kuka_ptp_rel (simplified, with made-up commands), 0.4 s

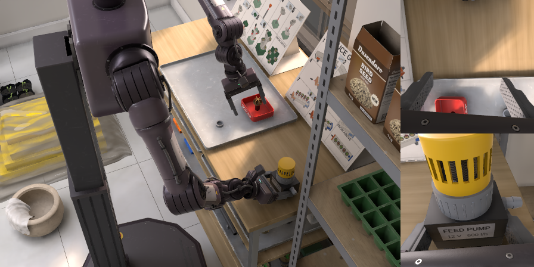R joints 12 27 -77 62 43 -6 -127, 500 -148 27, 90 18 -40, 19 -98 0, 80. L joints 83 37 -117 107 -41 -23 -123, 453 75 190, 27 -24 -93, -96 3 -29, 90. Torso joints 929. Base. Camera -3 -1162 1454, 15 67 -73, 97 -26 -3

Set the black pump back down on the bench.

R: GRIP(109.9)
L: PTP_REL {A1 0.00, A2 -0.02, A3 0.01, A4 -0.05, A5 0.00, A6 0.04, A7 -0.01}
